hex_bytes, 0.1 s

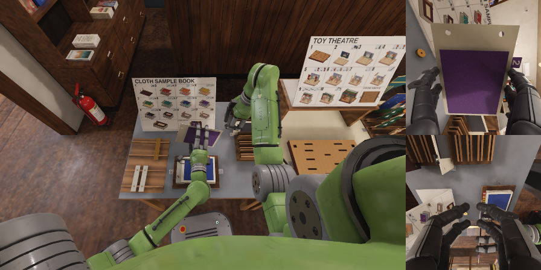R 118 602 407, -26 97 0, 1 0 -100, 11, tips 19 -14 146, 18 14 146, -18 14 146, -18 -14 146. L -21 672 376, -3 16 99, 29 -94 16, 124, tips 18 70 148, 18 -70 148, -18 -70 148, -18 70 148. Base. Head -10 60. Camera 1651, 0 87 50, 100 0 0

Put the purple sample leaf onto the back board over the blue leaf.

9037998368078897FEE758008008008008008008008008008008008007F479F7BB96D7CA7C4230800800800800800800800800800800800800800800800800800
